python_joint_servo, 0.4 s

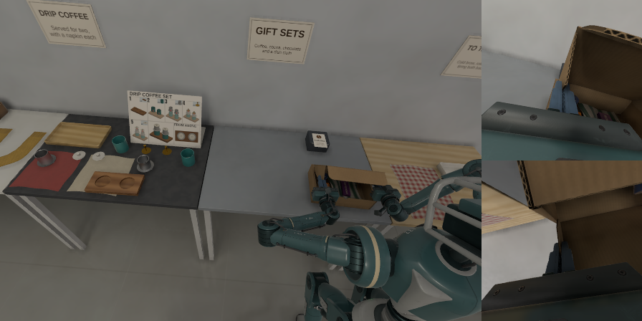R joints 114 4 -138 123 -158 89 143, 493 -50 136, 96 1 -28, -1 100 0, 3. L joints 37 59 -72 131 -38 -71 96, 489 221 133, 100 3 -3, 3 -100 2, 2. Torso joints 338. Base. Camera -259 616 1058, 66 0 -75, 6 -100 5
right.servo_j([1.983, 0.077, -2.402, 2.154, -2.750, 1.562, 2.494])
right.gripper.move(0.003)
left.servo_j([0.649, 1.036, -1.259, 2.284, -0.659, -1.236, 1.675])
left.gripper.move(0.002)
torso.move(0.338)
base.move(0.000, 0.000, 0.000)

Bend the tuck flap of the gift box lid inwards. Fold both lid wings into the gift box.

right.servo_j([1.985, 0.091, -2.405, 2.153, -2.751, 1.521, 2.488])
right.gripper.move(0.000)
left.servo_j([0.659, 1.030, -1.254, 2.288, -0.622, -1.248, 1.651])
left.gripper.move(0.042)
